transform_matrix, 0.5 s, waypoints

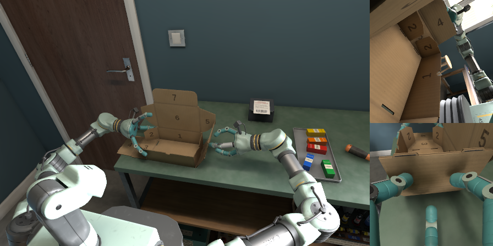R 568 -184 924, 13 94 -31, 84 -27 -48, 56, tips 0 -36 147, 31 18 147, -31 18 147. L 578 97 927, 0 -99 -11, 0 -11 99, 142, tips 0 98 136, 85 -49 135, -85 -50 136. Base. Camera -129 -316 1580, 74 27 -61, 28 -96 -9
right matrix: 0.533 0.836 0.130 0.568 0.195 -0.271 0.942 -0.184 0.823 -0.477 -0.308 0.924; gripper: 0.056; thumb: 0.000 -0.036 0.147; index: 0.031 0.018 0.147; middle: -0.031 0.018 0.147
left matrix: 1.000 0.002 0.004 0.578 0.004 -0.106 -0.994 0.097 -0.001 0.994 -0.106 0.927; gripper: 0.142; thumb: 0.000 0.098 0.136; index: 0.085 -0.049 0.135; middle: -0.085 -0.050 0.136
base: 0.000 0.000 0.000

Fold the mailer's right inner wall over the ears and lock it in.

right matrix: 0.514 0.857 0.022 0.576 0.417 -0.272 0.867 -0.119 0.749 -0.437 -0.497 0.923; index: 0.030 0.018 0.147; middle: -0.030 0.018 0.147
left matrix: 1.000 0.001 0.009 0.579 0.009 -0.104 -0.995 0.098 0.000 0.995 -0.104 0.923; thumb: 0.000 0.099 0.136; index: 0.084 -0.049 0.136; middle: -0.084 -0.049 0.137
